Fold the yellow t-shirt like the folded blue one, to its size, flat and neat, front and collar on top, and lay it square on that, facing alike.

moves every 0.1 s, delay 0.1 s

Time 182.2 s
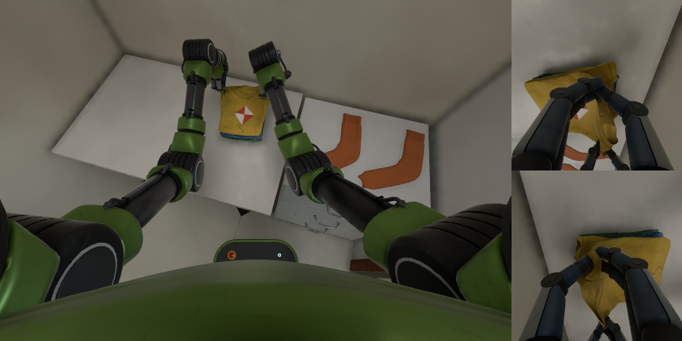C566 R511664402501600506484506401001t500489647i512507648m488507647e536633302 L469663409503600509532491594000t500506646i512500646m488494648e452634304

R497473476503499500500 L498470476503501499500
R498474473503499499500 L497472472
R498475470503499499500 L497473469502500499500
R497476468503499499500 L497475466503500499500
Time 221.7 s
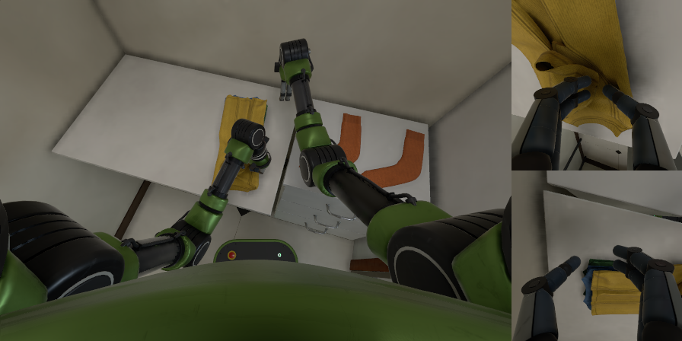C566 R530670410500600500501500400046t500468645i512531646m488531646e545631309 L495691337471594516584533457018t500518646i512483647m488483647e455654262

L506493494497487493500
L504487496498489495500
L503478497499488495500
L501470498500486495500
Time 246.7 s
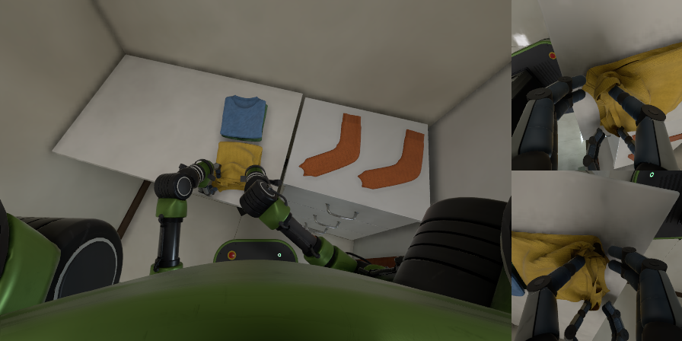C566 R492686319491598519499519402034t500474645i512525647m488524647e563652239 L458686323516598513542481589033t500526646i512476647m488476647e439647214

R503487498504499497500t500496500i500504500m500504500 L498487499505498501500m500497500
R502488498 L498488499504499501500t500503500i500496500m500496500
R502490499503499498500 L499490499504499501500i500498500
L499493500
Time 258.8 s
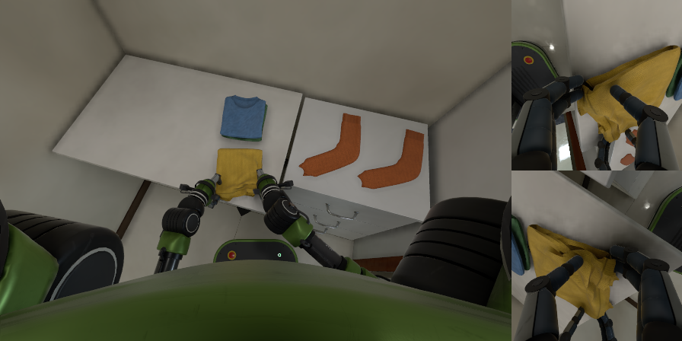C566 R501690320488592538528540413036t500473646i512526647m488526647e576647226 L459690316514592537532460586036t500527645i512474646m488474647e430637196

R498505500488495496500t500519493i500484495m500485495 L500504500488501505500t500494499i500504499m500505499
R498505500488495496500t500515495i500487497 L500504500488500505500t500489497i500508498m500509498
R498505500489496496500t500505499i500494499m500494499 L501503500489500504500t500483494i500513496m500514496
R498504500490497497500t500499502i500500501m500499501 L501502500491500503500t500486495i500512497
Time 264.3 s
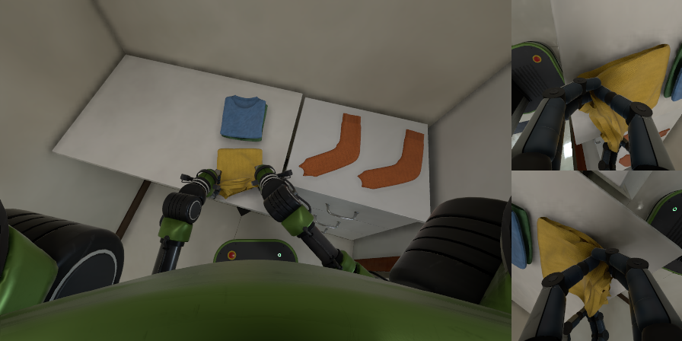C566 R499683323487593534533536413000t500495642i512502643m488511646e571649228 L461685320511595530533468589000t500504641i512497642m488491645e430641203

L502512502495498502500
L502512502495498502500
L501511502495499502500
L500509501
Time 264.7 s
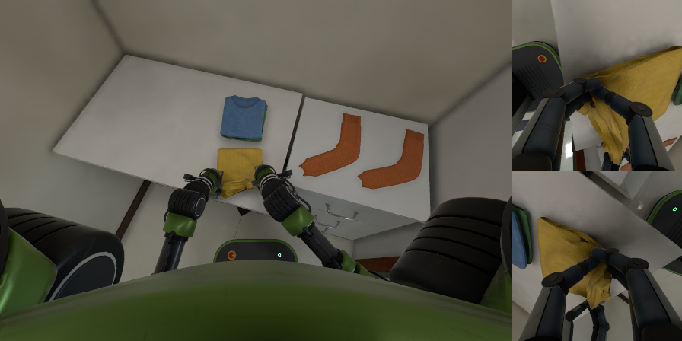C566 R499683323487593534533536413000t500495642i512502643m488511646e571649227 L461689320509596526532473591000t500504641i512497642m488491645e430643206

L500505501t500493497i500503499m500510496
Lt500503501i500494502m500501499
L500499500t500510504i500489504m500496502
Lt500513504i500489504m500493502
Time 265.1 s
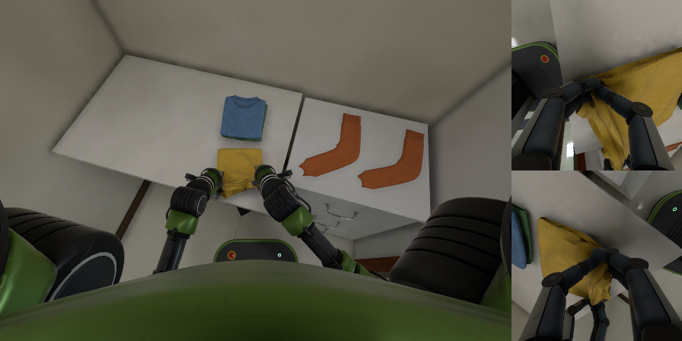C566 R499683323487593534533536413000t500495642i512502643m488511646e571649227 L461691320508597524533475591000t500508643i512492644m488490645e430644208

L500498501t500514503i500490502m500491501
L500498501t500507501i500495501m500495500
Lt500506500i500493500m500494500
L500498500t500503500i500495500
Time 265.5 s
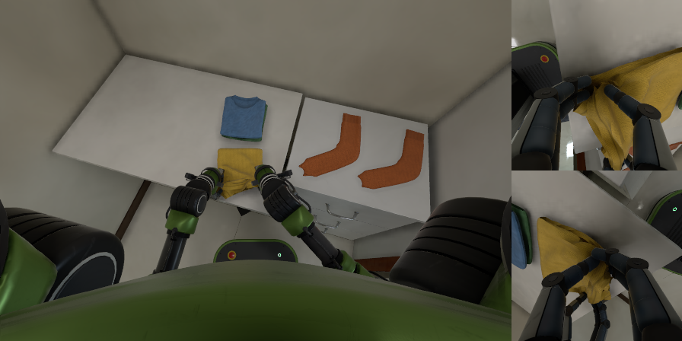C566 R499683323487593534533536413000t500495642i512502643m488511646e571649227 L461690321508597524533475591021t500520646i512483647m488482647e430644208

L500498500t500505500i500493500m500494500
L500498500t500503500i500496500m500496500
L500498500t500506500i500494500m500494500
hold
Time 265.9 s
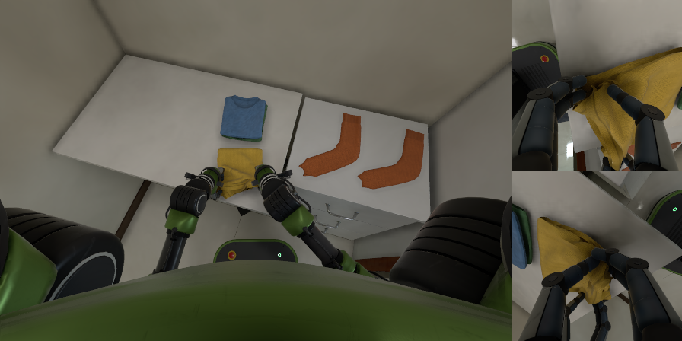C566 R499683323487593534533536413000t500495642i512502643m488511646e571649227 L461690321508597524533475591030t500524646i512477647m488477647e430644208

hold
L500499500
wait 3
L500500498499500499500
L499501496498500499500
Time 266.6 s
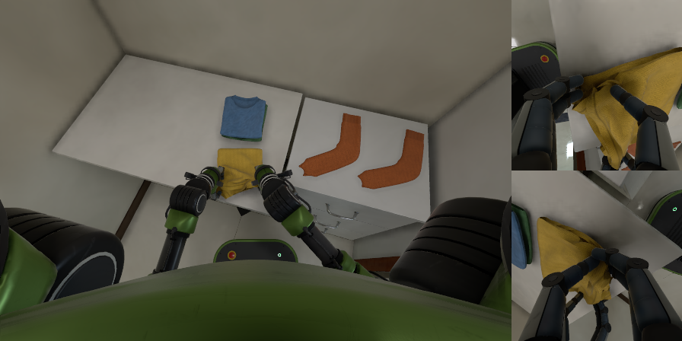C566 R499683323487593534533536413000t500495642i512502643m488511646e571649227 L461689321508597523533475591038t500528646i512473647m488473647e430644208

L498502493496501498500
L496502491496502498500
L495502490495502498500
L495501489495502497500
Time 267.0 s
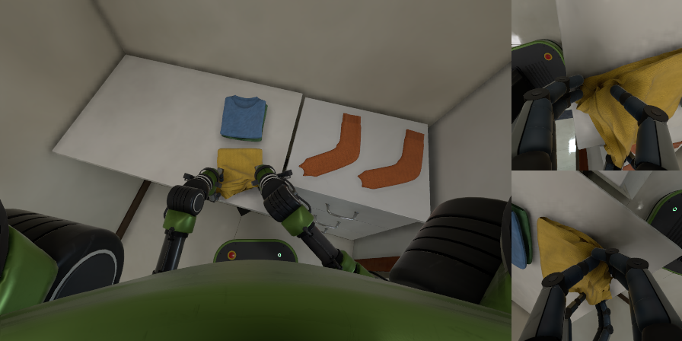C566 R499683323487593534533536413000t500495642i512502643m488511646e571649227 L460690318511598519533478592038t500528646i512473647m488473647e432644207

L496500489495502497500
L497499489495502497500
L497499490495502498500
L498498492496502498500
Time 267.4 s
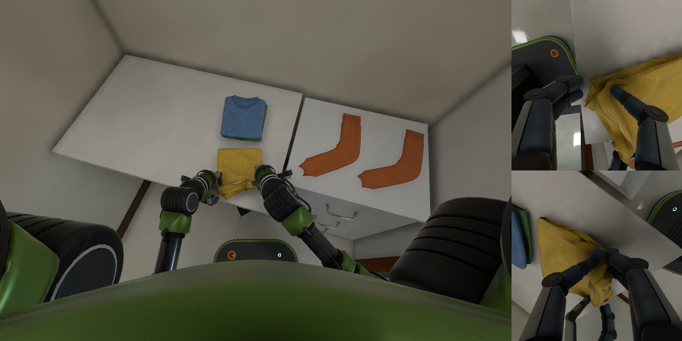C566 R499683323487593534533536413000t500495642i512502643m488511646e571649227 L459690315514598514535482592038t500528646i512473647m488473647e435643206

L499495495
L499491497
L500487500
L501485502
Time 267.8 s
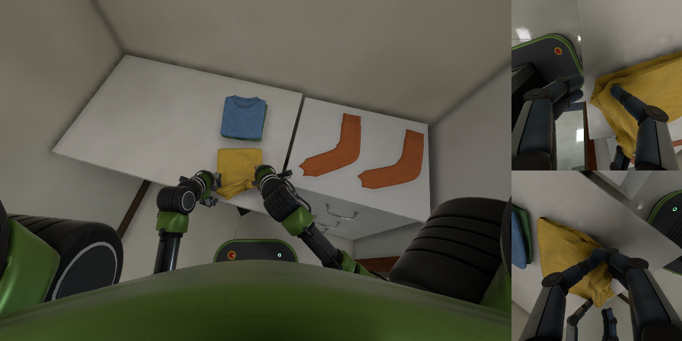C566 R499683323487593534533536413000t500495642i512502643m488511646e571649227 L459688314515598511536484592038t500528646i512473647m488473647e436643206

L502487505
L502490507
L503493510
L504495513
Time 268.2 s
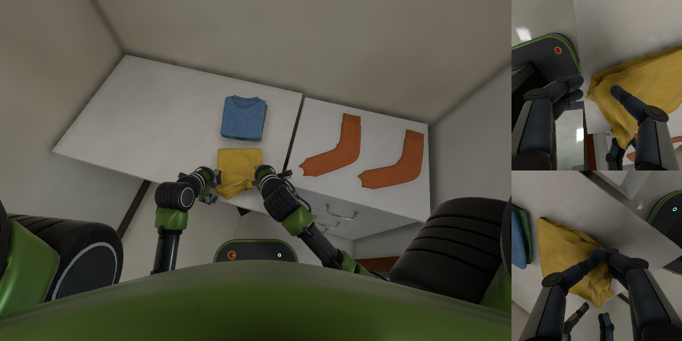C566 R499683323487593534533536413000t500495642i512502643m488511646e571649227 L459684316515598511536484592038t500528646i512473647m488473647e436644208

L505497514
L505498512
L503499509
hold
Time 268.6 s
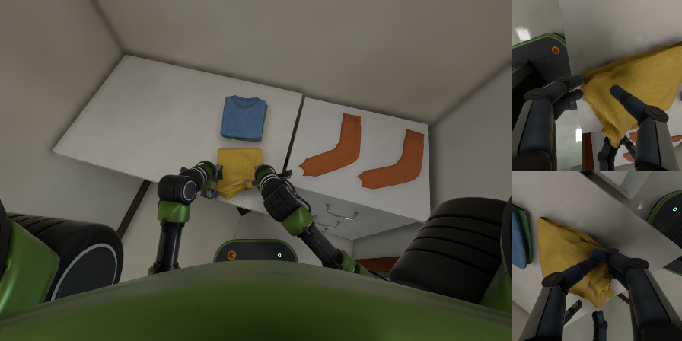C566 R499683323487593534533536413000t500495642i512502643m488511646e571649227 L461684320515598511536484592038t500528646i512473647m488473647e436647213

hold
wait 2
L501501500
L502504501
L502508502499500501500
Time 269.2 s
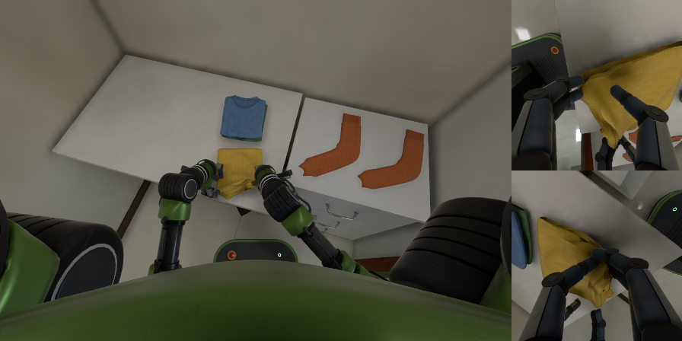C566 R499683323487593534533536413000t500495642i512502643m488511646e571649227 L461684320515598511536484592038t500528646i512473647m488473647e436647214

L502510503499499501500
L502512503499499501500
L502513502499499501500
L501513500498499502500
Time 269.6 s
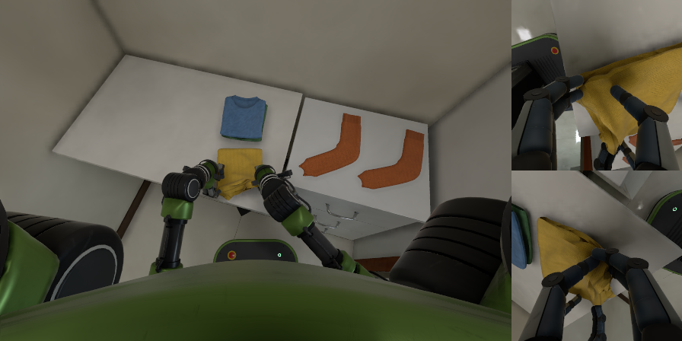C566 R499683323487593534533536413000t500495642i512502643m488511646e571649227 L461687321514598510535485592038t500528646i512473647m488473647e435647215

L500513500
L500511500
L500509500499499501500t500499500m500501500
L500506500500500501500t500493498i500505499m500506499
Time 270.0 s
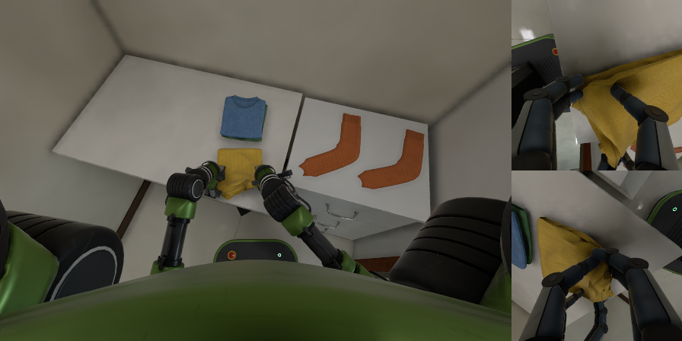C566 R499683323487593534533536413000t500495642i512502643m488511646e571649227 L462691321512599509535488593038t500528646i512473647m488473647e435648216

L501503501t500486496i500511497m500511497
L501501501502501500500t500479492i500516495m500516495
L501500502t500481493i500515495m500515495
L500500502502501500500t500487495i500512497m500512497
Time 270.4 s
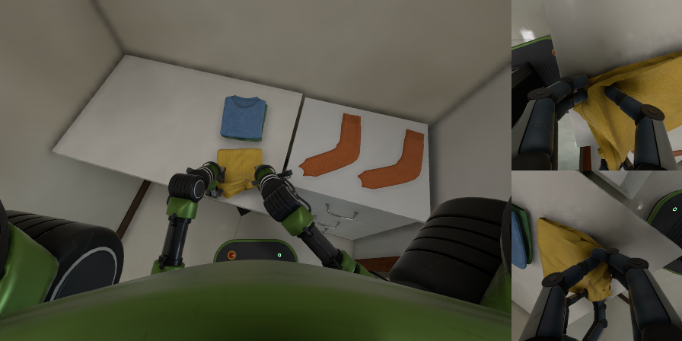C566 R499683323487593534533536413000t500495642i512502643m488511646e571649227 L462692322512599509535487593010t500512640i512485643m488485643e435648216

L500500502502501500500t500492499i500508499m500508499
L501500502503501499500t500494499
L501500502503501499500t500493498i500507499m500508498
L501500502503501499500
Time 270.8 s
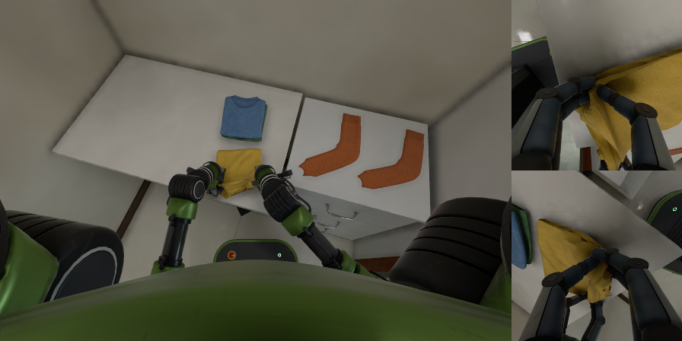C566 R499683323487593534533536413000t500495642i512502643m488511646e571649227 L462692323513599512536485592001t500508641i512490643m488489644e435647215

L501500502504501499500t500491497i500508498m500509497
L501501501504501499500t500490496i500509497m500510497
L500501501505501499500t500489495i500510496m500511496
L500500501t500488495m500512496
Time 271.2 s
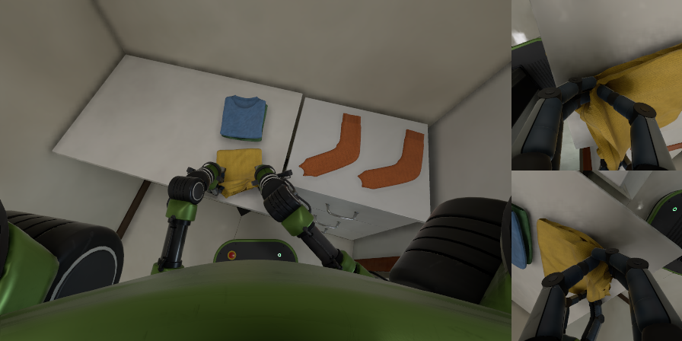C566 R499683323487593534533536413000t500495642i512502643m488511646e571649227 L462692323514598515537481591000t500508641i512491644m488490644e435647214

hold
Li500510496
Lt500487494i500511496m500512495
hold
hold
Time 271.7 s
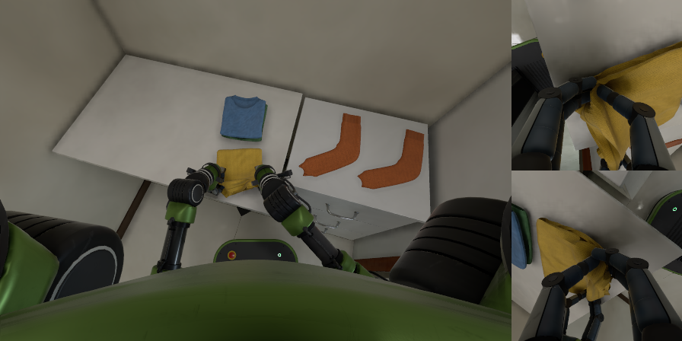C566 R499683323487593534533536413000t500495642i512502643m488511646e571649228 L462692324514597518537478590000t500508642i512492645m488491645e435646213

Lm500513495
hold
hold
Li500512495
hold
hold
Lt500486493
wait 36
L500498500
L501495501
L501491502501500499500
L501488502
L500486503m500513494
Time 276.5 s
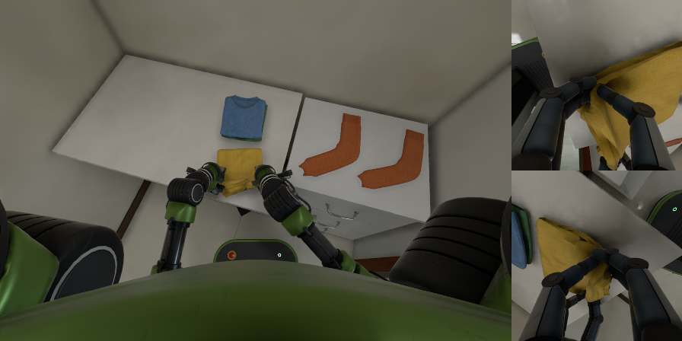C566 R499683323487593534533536413000t500495642i512502643m488511646e571649227 L463691324515597518537478590000t500508642i512492645m488491645e435647213

L500486503501500500500
L500486503501500500500
L501485502
L501487502501500499500
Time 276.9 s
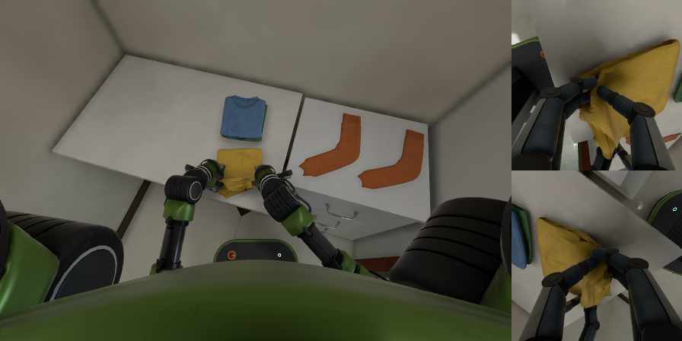C566 R499683323487593534533536413000t500495642i512502643m488511646e571649227 L463686325515597519537477590000t500508642i512492645m488491645e435647214

L501489502
L500493501
L500496500501500500500
hold
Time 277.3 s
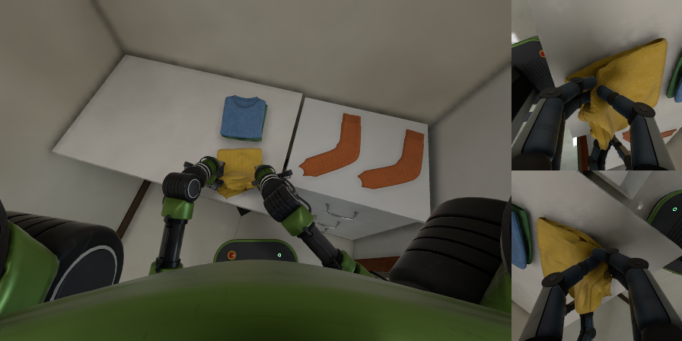C566 R499683323487593534533536413000t500495642i512502643m488511646e571649227 L463683326516597520537476590000t500508642i512492645m488491645e435647215

hold
hold
hold
L500502500499500501500
L500504500497500502500
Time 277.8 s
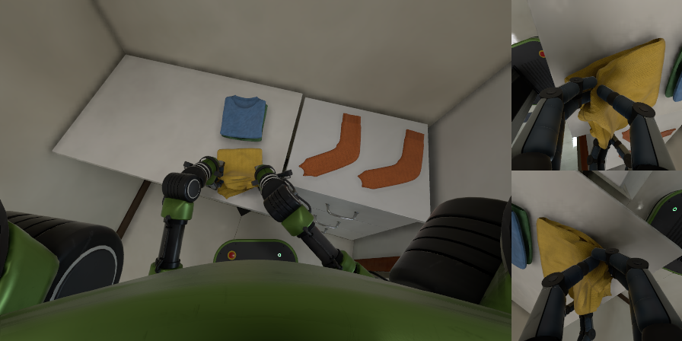C566 R499683323487593534533536413000t500495642i512502643m488511646e571649227 L463683326515597520537475590000t500508642i512492645m488491645e435647215

L500507500496500504500
L500508499495501505500
L500509499494501506500
L500510500494501506500
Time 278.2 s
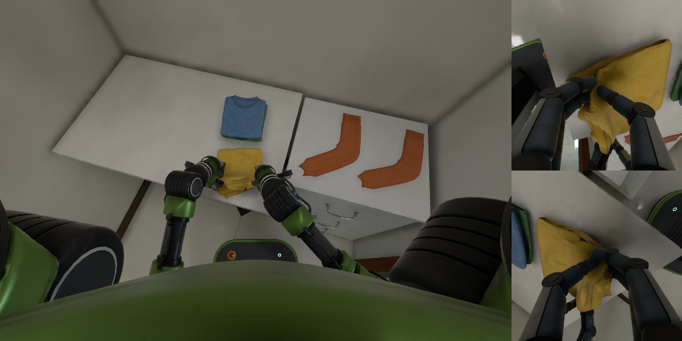C566 R499683323487593534533536413000t500495642i512502643m488511646e571649227 L463685326511598516538481590000t500508642i512492645m488491645e435648218

L500511500493501506500
L500511499493501506500
L500509500494501505500
L500507498495501504500t500487494
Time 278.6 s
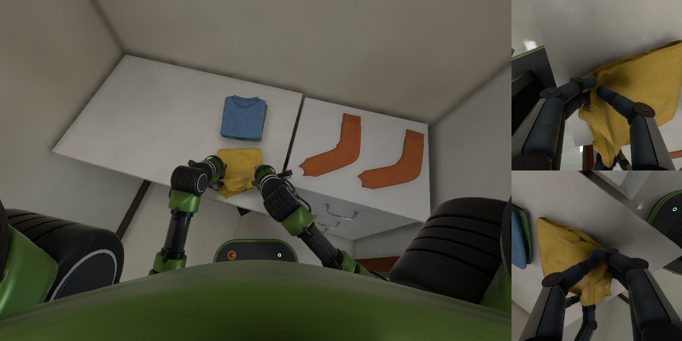C566 R499683323487593534533536413000t500495642i512502643m488511646e571649227 L462688326506599509540489591000t500508642i512492645m488491645e434649221

L499505496495500504500t500492497i500507497m500508497
L497503493494500504500t500502501i500498500m500499500
L497502493t500512503i500489501m500491501
L497501494t500511503i500491502m500493501
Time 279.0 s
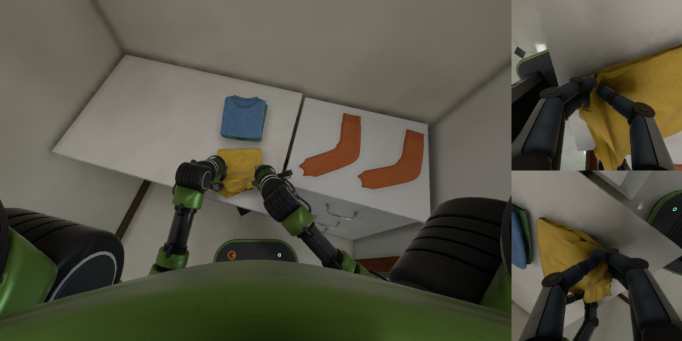C566 R499683323487593534533536413000t500495642i512502643m488511646e571649227 L462690324501600502541497591002t500509643i512490645m488489646e434650224

L498500495t500516503i500487502m500488501
L498500495500500500500t500510502i500495501m500495501
L498500495t500513500i500493500m500493500
L498500495i500497500m500497500
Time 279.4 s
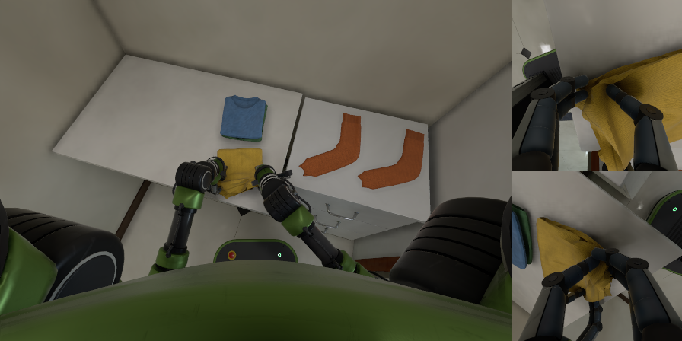C566 R499683323487593534533536413000t500495642i512502643m488511646e571649227 L461691322500600501541499591029t500525646i512479647m488479647e434650223

L498500496t500510499i500494499m500494499
L499500496t500508500i500495500m500495500
L499500496501500500500t500507500i500494500m500494500
L498501496t500507499i500493500m500493500
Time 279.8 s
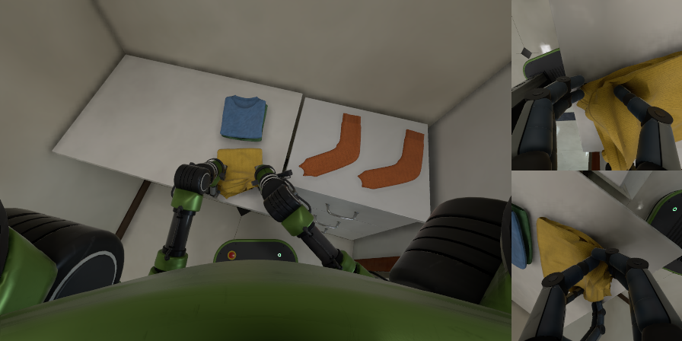C566 R499683323487593534533536413000t500495642i512502643m488511646e571649227 L461691321500600501541499591046t500536645i512473647m488473647e434649222

L498501496
L498501496t500502500
L499502496502500499500
L499503497504500498500t500498501
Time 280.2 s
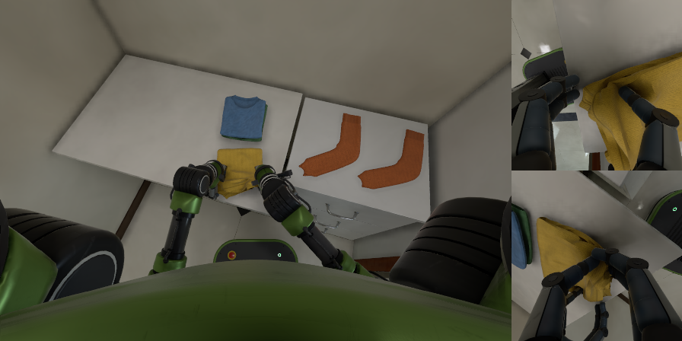C566 R499683323487593534533536413000t500495642i512502643m488511646e571649227 L460691320500600502541498591056t500541645i512467647m488467647e434649220

L499504498506500497500t500496501
L499504498506500497500t500496500
L499504498505500498500t500496500
L500502499t500496500
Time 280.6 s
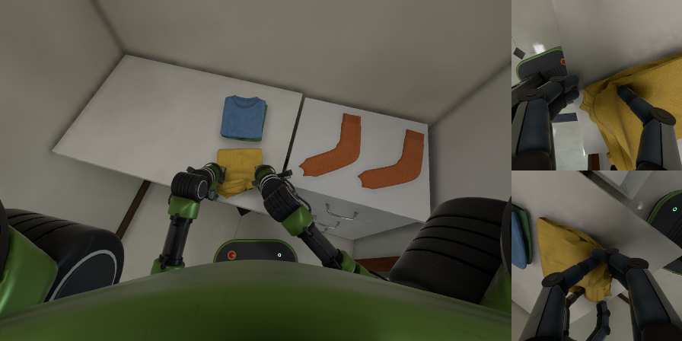C566 R499683323487593534533536413000t500495642i512502643m488511646e571649227 L460692320503600508541492591054t500538645i512467647m488467647e433647215

Lt500496500
Lt500496500
hold
hold
hold
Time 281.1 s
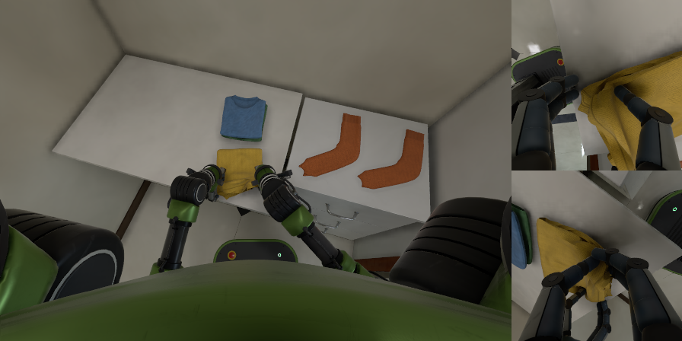C566 R499683323487593534533536413000t500495642i512502643m488511646e571649227 L460692320504599510541490591050t500534646i512467647m488467646e433647214

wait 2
L500501499500499500500
L501501499500497500500
L502501499500495500500
L503501500t500494499i500504500m500504500
L502501501t500488498i500509499m500508499
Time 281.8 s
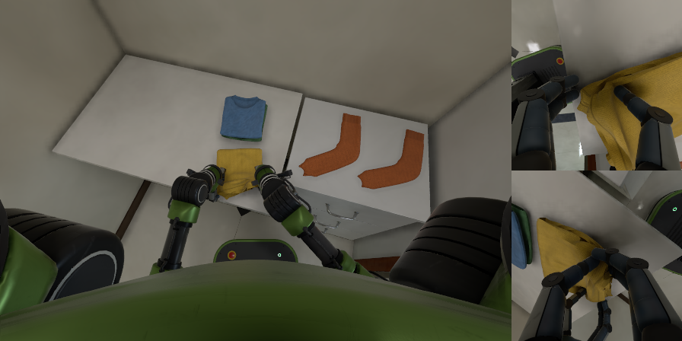C566 R499683323487593534533536413000t500495642i512502643m488511646e571649227 L460693320503599510537490592048t500533645i512468646m488468646e432647214

L501501502501499499500t500482495i500514497m500514497
L500500502t500479493i500517496m500517496
L500500502502500499500t500483495i500514497m500515497
L501500502t500491499m500509499
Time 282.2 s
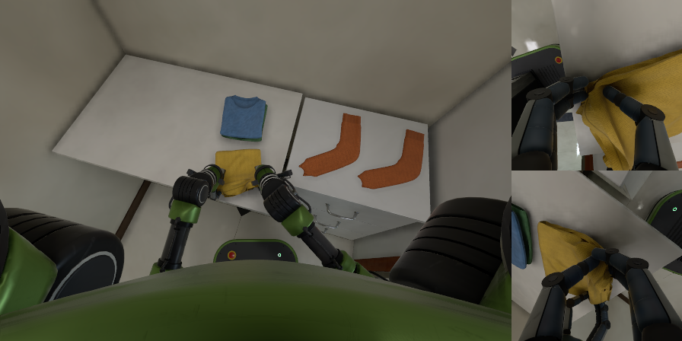C566 R499683323487593534533536413000t500495642i512502643m488511646e571649227 L461693320504599511537488592010t500512640i512485643m488484643e432647214

L501500503t500499502i500503501m500503501
L501500503502501499500t500502503i500500502
L500500503t500504503i500497502m500499501
L500500502502501499500t500507503i500495502m500497501
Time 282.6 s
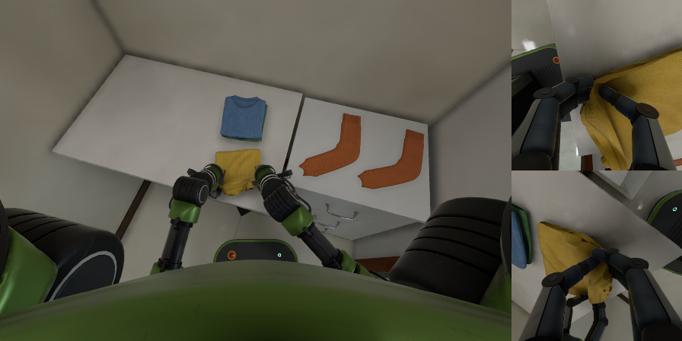C566 R499683323487593534533536413000t500495642i512502643m488511646e571649227 L461693321505599513537486592009t500512642i512487645m488485645e432647214

L500500502502501499500t500509503i500494502m500495502
L501500502503501499500t500505502i500497501m500497501
L501501503503501499500m500498501
L501501503503500499500t500495499i500504499m500504499
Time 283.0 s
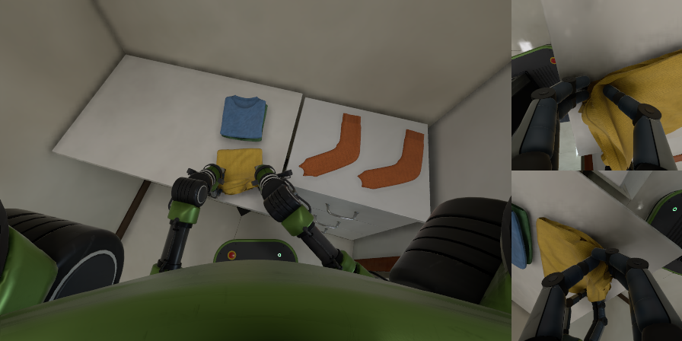C566 R499683323487593534533536413000t500495642i512502643m488511646e571649228 L461693322506599516538483591018t500517644i512482646m488482646e432647214

L500501502503500499500t500488496i500510497m500509497
L500501502504501499500t500482492i500515495m500515495
L500500502505501498500t500484492i500513495m500513495
L500500501505501498500t500488495i500510497m500511497
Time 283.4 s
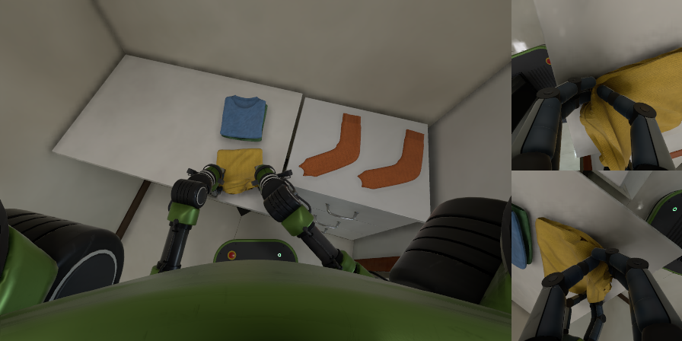C566 R499683323487593534533536413000t500495642i512502643m488511646e571649227 L461693323508598519538479590000t500507641i512492643m488489644e433646212

L500500501504500498500m500511496
hold
Lt500488495i500509497m500512496
Li500509496
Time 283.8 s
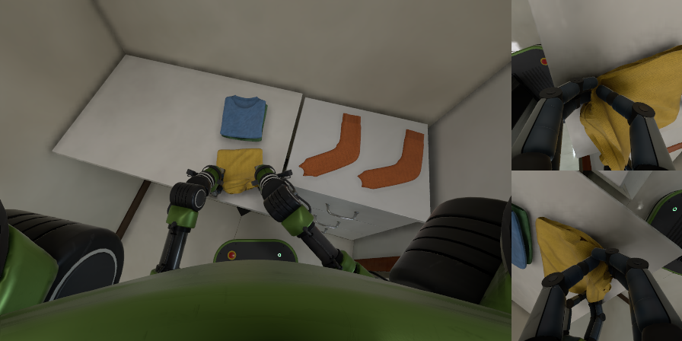C566 R499683323487593534533536413000t500495642i512502643m488511646e571649228 L461693324509597523538475589000t500507642i512493644m488489645e433645211

hold
Lt500487494i500510496m500513495
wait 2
L500498500m500514495
L500495501500500499500
L500491502500501499500
L500487502500501498500t500486493i500510495
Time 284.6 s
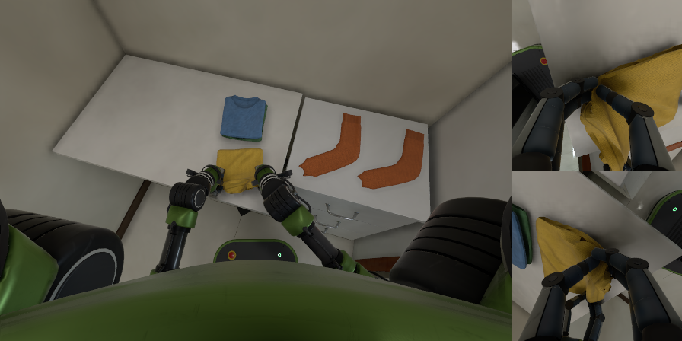C566 R499683323487593534533536413000t500495642i512502643m488511646e571649227 L461691324510597523538475589000t500507642i512493644m488490645e433645211

L501485502500501498500
L501484502m500514494
L501483502500500498500
L500484502500500497500
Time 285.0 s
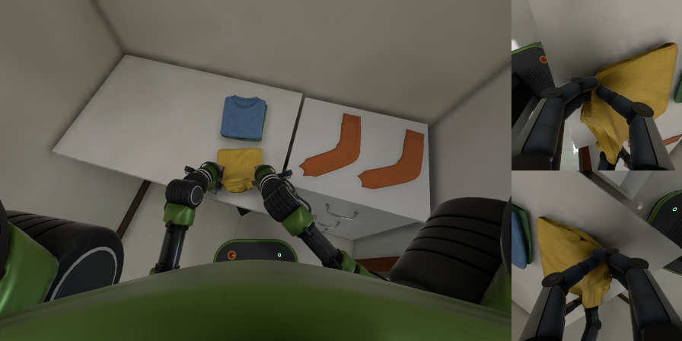C566 R499683323487593534533536413000t500495642i512502643m488511646e571649227 L462687325512597523538474589000t500506642i512493644m488490645e434646212

L500486501
L500489501500501498500
L500493500
L500496500
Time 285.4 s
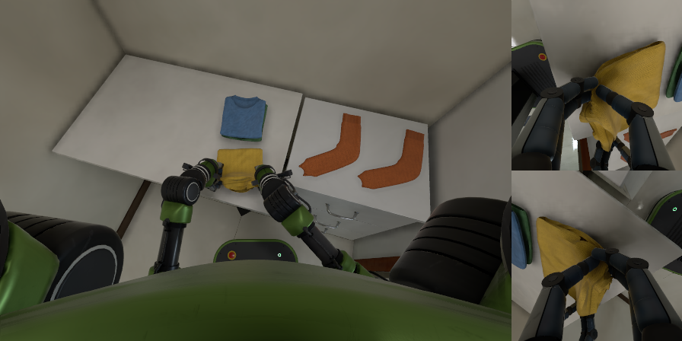C566 R499683323487593534533536413000t500495642i512502643m488511646e571649227 L462683325514596522538474589000t500506642i512493644m488490645e435646212

hold
hold
hold
R500497501500501500500 L500497501
R500493502499501500500 L500493502499500500500
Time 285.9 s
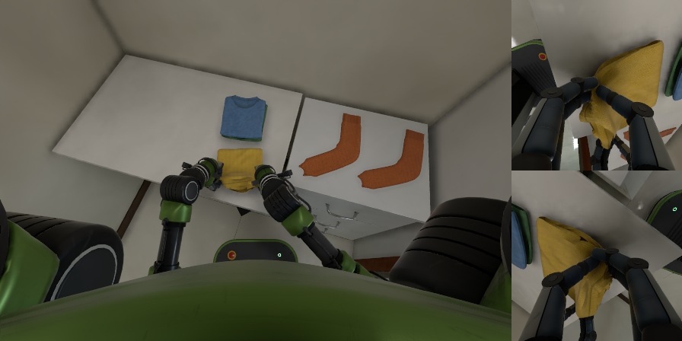C566 R499682323488593534533536413000t500495642i512502643m488511646e571649227 L462682325515596522538474588000t500506642i512493644m488490645e435646213

R500488505499502500500 L500488504499501500500
R500485507498502500500 L500484506
R500481509497503500500 L500480509498502500500
R500477511496503500500 L500478511498502500500
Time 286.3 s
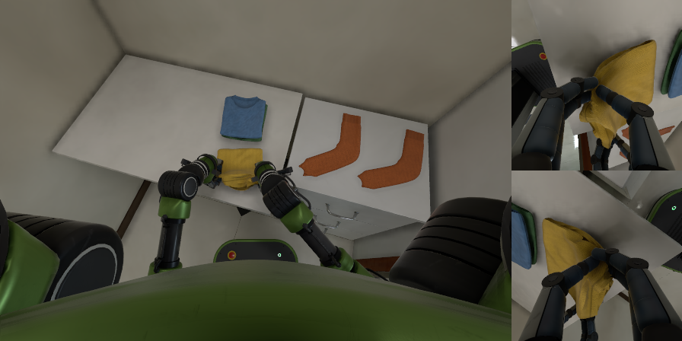C566 R499678325488594532531534411000t500495642i512502643m488511646e568650230 L462678327515597521539475588000t500506642i512493644m488490645e436648216

R499475514496504499500 L500476514498502500500
R500476515495504499500 L500476515497502500500
R500476516495504499500m500483493 L500477517497502500500
R500477518495504500500 L499478518497502500500
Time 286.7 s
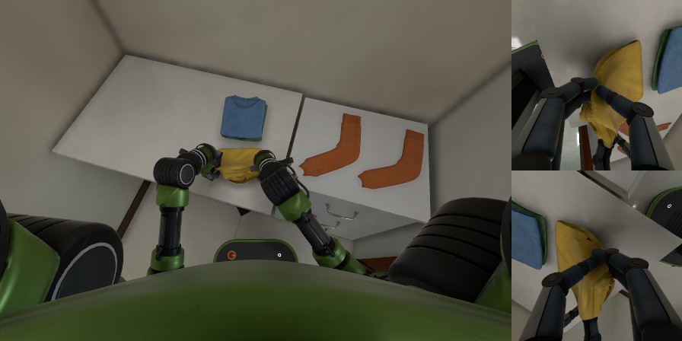C566 R499671330490596528528529408000t500495642i512502643m488511646e561652236 L462671332516597518541477588000t500506642i512493644m488490645e438651226

R500478519495504499500 L499479520497502500500
R500479521495504499500 L499480521497502500500
R500480521495504499500 L500480523497501501500
R500480522495504500500 L500481523497501501500i500511495
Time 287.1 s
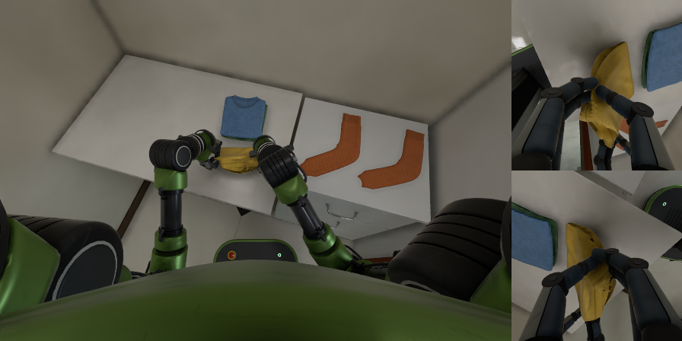C566 R499664336492597522524524406000t500496642i512502643m488511646e553653245 L461664338516598514543480588000t500506642i512493644m488490645e440653239

R500480522495504500500 L500481523496500501500
R500480522494504501500 L499481523496500500500
R500481522494504501500 L499482523496500500500
R500481522494504501500 L499482523497500500500
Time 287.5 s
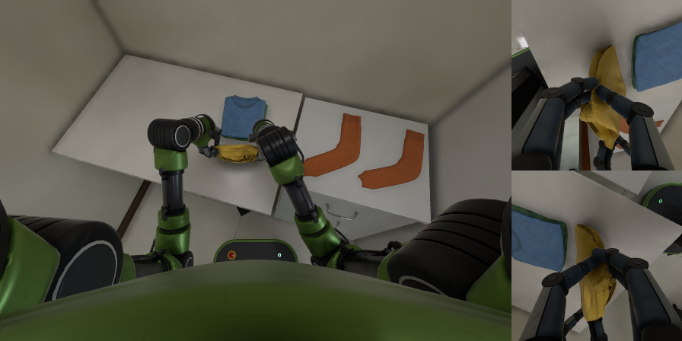C566 R499658343492598517519518404000t500496642i512502643m488511647e546653256 L461659346515598510544484589000t500506642i512494644m488490645e440653252

R500481523494504501500 L500483523497500501500
R500482523494504501500 L500483524497500501500
R500482523494504501500 L500483524496500502500
R500483523495504501500 L500483525495500502500
